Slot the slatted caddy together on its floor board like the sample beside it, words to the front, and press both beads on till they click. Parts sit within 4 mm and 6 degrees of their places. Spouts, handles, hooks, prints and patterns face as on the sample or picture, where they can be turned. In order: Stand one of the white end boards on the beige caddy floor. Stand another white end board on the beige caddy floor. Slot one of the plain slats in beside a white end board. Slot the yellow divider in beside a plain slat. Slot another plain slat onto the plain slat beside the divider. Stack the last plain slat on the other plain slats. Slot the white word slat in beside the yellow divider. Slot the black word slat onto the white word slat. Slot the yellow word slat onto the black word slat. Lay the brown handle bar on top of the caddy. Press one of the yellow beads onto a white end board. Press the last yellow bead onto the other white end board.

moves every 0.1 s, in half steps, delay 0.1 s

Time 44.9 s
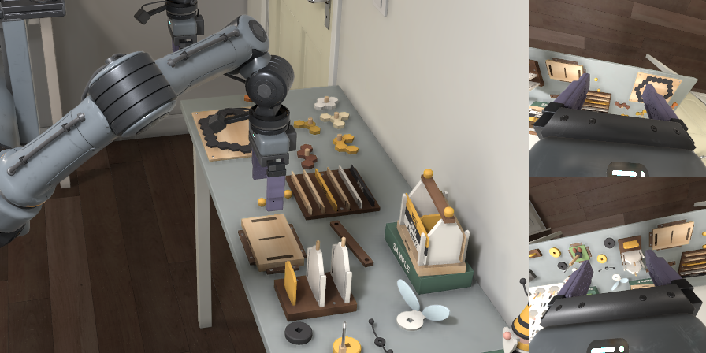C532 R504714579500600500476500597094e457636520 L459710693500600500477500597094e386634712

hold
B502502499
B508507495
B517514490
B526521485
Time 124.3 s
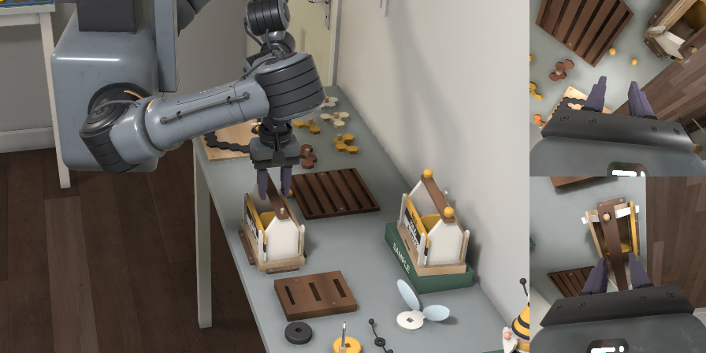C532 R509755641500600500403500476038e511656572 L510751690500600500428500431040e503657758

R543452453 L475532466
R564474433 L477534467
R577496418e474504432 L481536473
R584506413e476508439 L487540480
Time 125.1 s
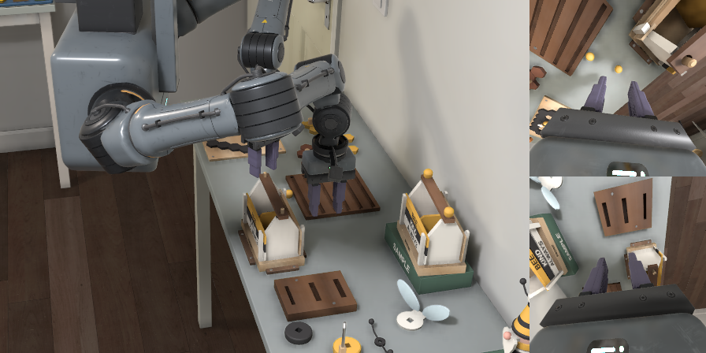C532 R539748610500600501403500476038e502657549 L503770681500600500428500431040e515668745

R556506440498500499540e495508486 L500546500
R539504459498500499540e498504493 L500534500
R524502478498500499540 L500520500
R510500490500500500531 L500508500
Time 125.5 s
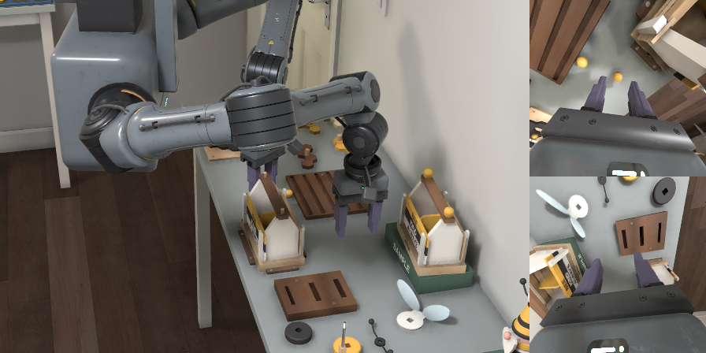C532 R550750598500600500403500476070e501659547 L503779680500600500428500431040e517674743

hold
R500500500
hold
hold
hold
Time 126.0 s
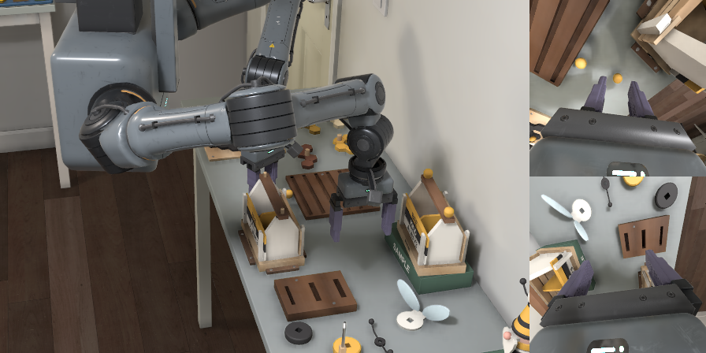C532 R550750598500600500403500476094e501659547 L503780681500600500428500431040e518674743

L500510500
L500520500
L500530500
L500536500
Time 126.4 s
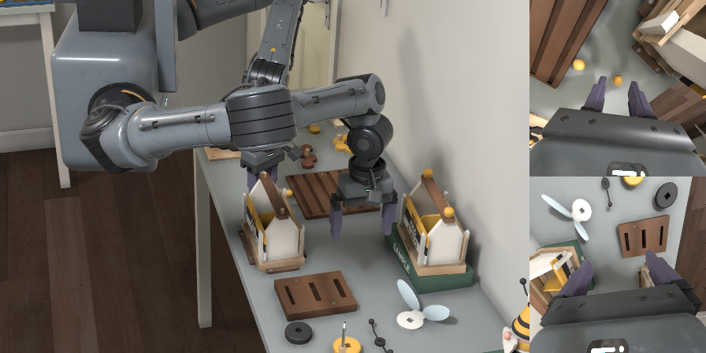C532 R550750598500600500403500476094e501659547 L503784681500600500428500431040e518677742

L500530500
L500520500500500500460
L500510500
hold
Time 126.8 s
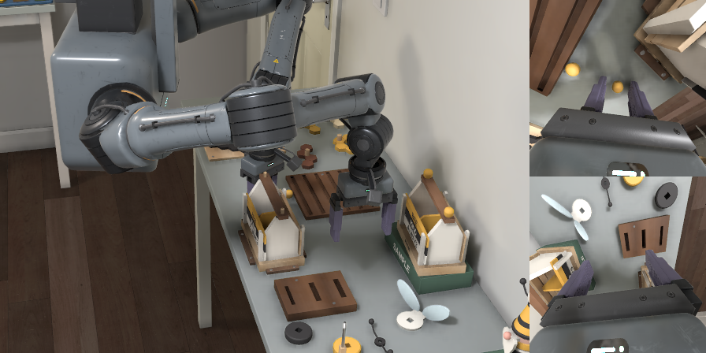C532 R550750598500600500403500476094e501659547 L503789681500600500428500431040e520681741

L500500500
hold
hold
L500498500
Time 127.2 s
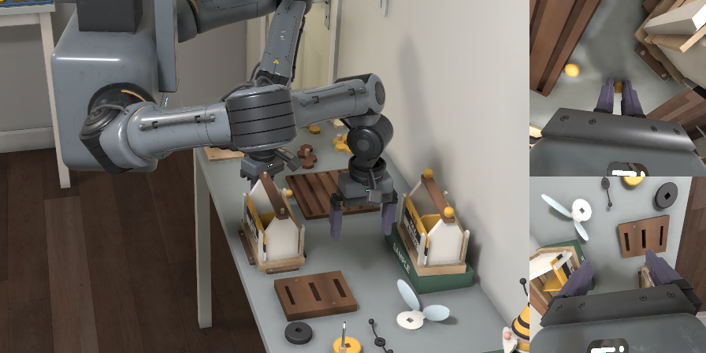C532 R550750598500600500403500476094e501659547 L503789681500600500428500431018e519681741

L500484500e497482500
L500464500e493468502
L502436501e485450514
L500412500e477438517
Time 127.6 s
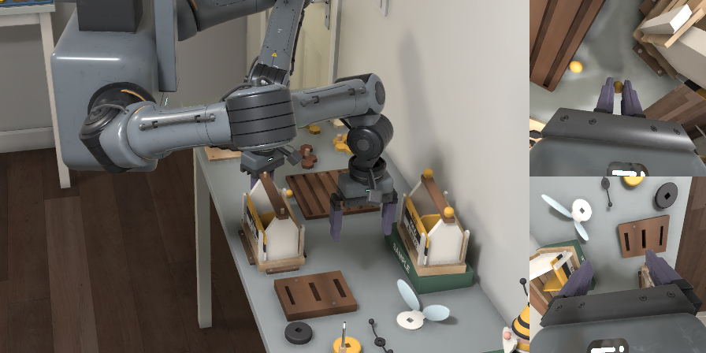C532 R550750598500600500403500476094e501659547 L503781680500600500428500431017e518674743

L501398498e470426520
L502392494500496503500e464424518
L503394482500492503500e467430507
L504404468500486500500e474440488
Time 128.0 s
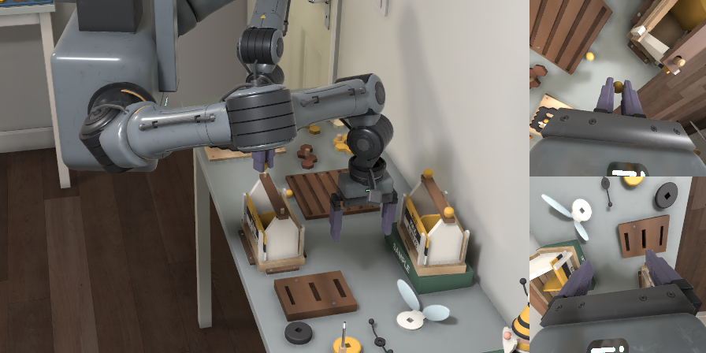C532 R550750598500600500403500476094e501659547 L504758679500600500430500429017e510659746

L510432444500476500500
L514462425502466501500
L516484409500460500500
L518496401500456500500
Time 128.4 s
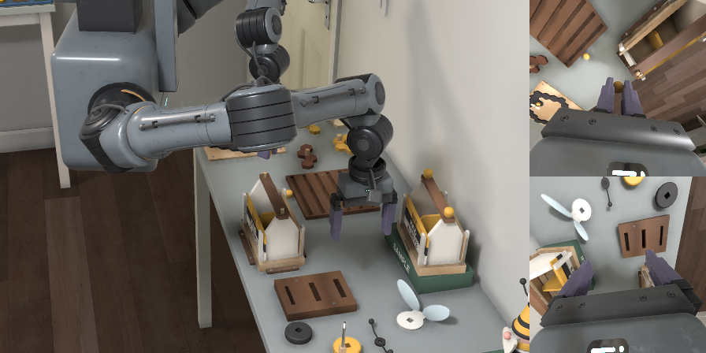C532 R550750598500600500403500476094e501659547 L507747664500600500448500414017e512653733

L517500398500456500500e519504402
L517500398498456499500e511504406
L518500401498456499500e507508408
L518500403498456499500
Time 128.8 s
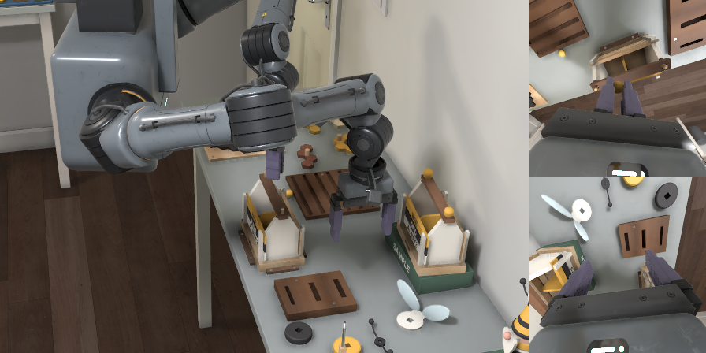C532 R550750598500600500403500476094e501659547 L510747641500600500480500402017e515654711

L515502414498460499500
L512506428500468500500
L508510453500480500500
L505512474498488499500
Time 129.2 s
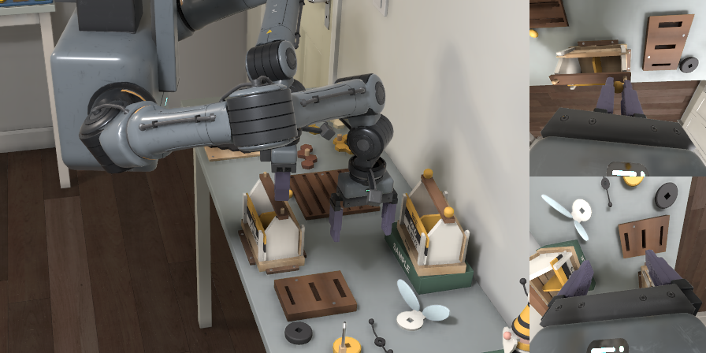C532 R550750598500600500403500476094e501658547 L513748626499600500503500400017e515657699

L503510490
hold
L500500500
hold
L500502500
L500512500
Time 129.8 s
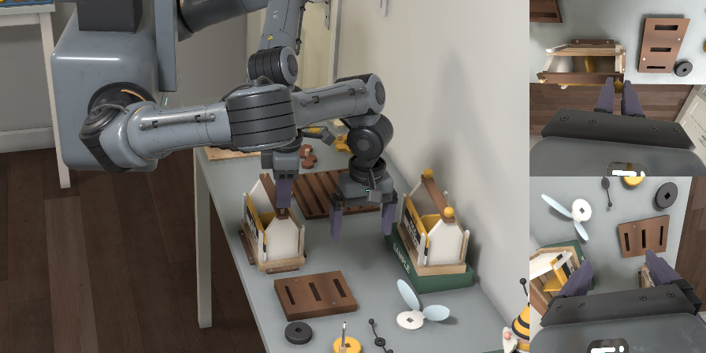C532 R550750598500600500403500476094e501659547 L513750624500600500507500400017e515658695

L499520502
L499524502
L500524500
L501520498
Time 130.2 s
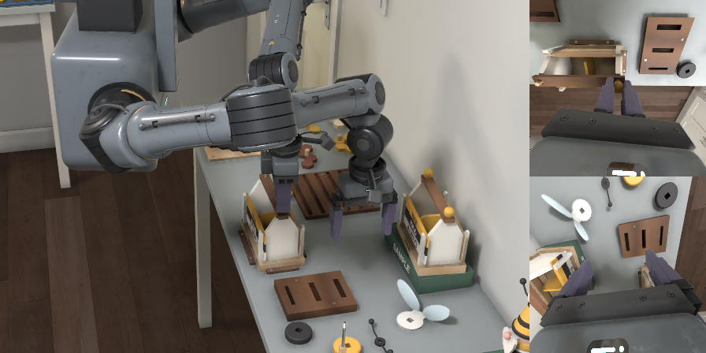C532 R550750598500600500403500476094e501659547 L513754624500600500507500400017e516661695

L500518500
L499520502
hold
hold
